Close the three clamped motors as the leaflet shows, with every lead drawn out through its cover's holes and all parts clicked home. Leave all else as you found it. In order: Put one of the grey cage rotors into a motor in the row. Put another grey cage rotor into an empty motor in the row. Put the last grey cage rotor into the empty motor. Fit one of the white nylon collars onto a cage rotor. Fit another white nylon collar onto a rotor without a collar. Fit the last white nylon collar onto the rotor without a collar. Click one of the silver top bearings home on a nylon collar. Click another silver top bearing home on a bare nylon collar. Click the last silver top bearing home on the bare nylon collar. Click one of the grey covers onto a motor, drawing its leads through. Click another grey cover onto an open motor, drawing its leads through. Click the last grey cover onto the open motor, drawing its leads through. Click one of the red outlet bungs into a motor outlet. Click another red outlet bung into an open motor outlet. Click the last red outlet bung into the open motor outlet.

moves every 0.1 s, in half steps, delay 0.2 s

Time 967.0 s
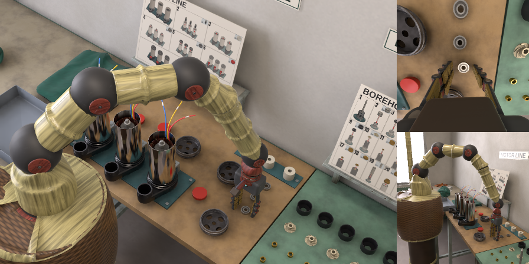C547 R545887527500600500579500439050e491730509

hold
hold
hold
hold
hold
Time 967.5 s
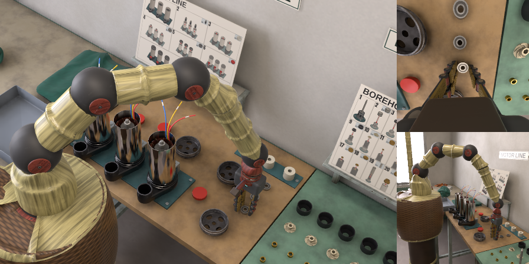C547 R545887527500600500579500439031e491730509

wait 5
R497484499
R496470500
R496448500
R491428500
R481408503
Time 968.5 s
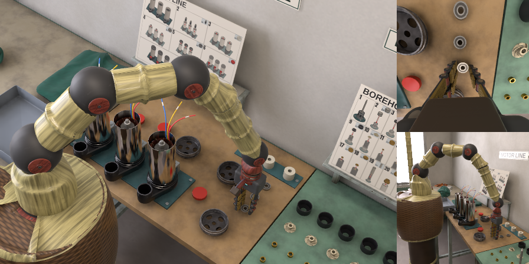C547 R544882527500600501579500439030e489725508

R467400507
R450408509
R435418511
R423426513
R419428515
